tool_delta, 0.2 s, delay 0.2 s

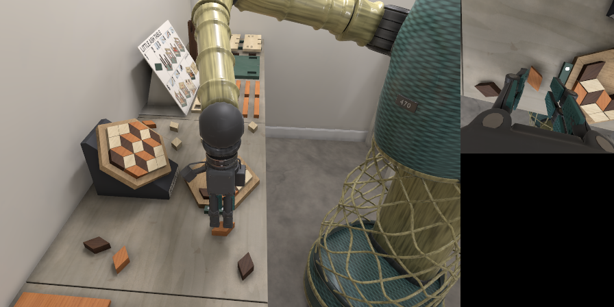R -15 523 498, 0 100 0, 9 0 100, 45. Base. Camera 584, 0 58 81, 100 0 0

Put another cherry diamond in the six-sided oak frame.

R498496503500500500500
